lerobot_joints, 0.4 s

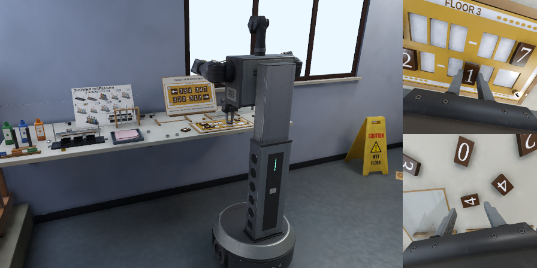R joints 96 37 -119 107 -64 -2 60, 488 -282 61, 0 0 -100, -99 -13 0, 63. L joints 90 -3 -115 112 -67 -9 -158, 366 13 36, 0 0 -100, -1 -100 0, 31. Torso joints 784. Base. Camera -1374 947 646, 87 -36 -34, -38 -92 -1
{"right_j1.pos": 96.2, "right_j2.pos": 37.0, "right_j3.pos": -119.3, "right_j4.pos": 106.7, "right_j5.pos": -64.2, "right_j6.pos": -2.2, "right_j7.pos": 60.1, "right_grip.pos": 57, "left_j1.pos": 90.0, "left_j2.pos": -3.1, "left_j3.pos": -114.8, "left_j4.pos": 111.9, "left_j5.pos": -66.7, "left_j6.pos": -9.0, "left_j7.pos": -157.7, "left_grip.pos": 28, "t1.pos": 784.2, "forward.pos": 0.0, "left.pos": 0.0, "turn_left.pos": 0.0}

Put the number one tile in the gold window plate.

{"right_j1.pos": 96.2, "right_j2.pos": 37.0, "right_j3.pos": -119.3, "right_j4.pos": 106.7, "right_j5.pos": -64.2, "right_j6.pos": -2.2, "right_j7.pos": 60.1, "right_grip.pos": 57, "left_j1.pos": 88.6, "left_j2.pos": -3.3, "left_j3.pos": -115.8, "left_j4.pos": 110.6, "left_j5.pos": -66.1, "left_j6.pos": -10.1, "left_j7.pos": -158.7, "left_grip.pos": 19, "t1.pos": 784.2, "forward.pos": 0.0, "left.pos": 0.0, "turn_left.pos": 0.0}
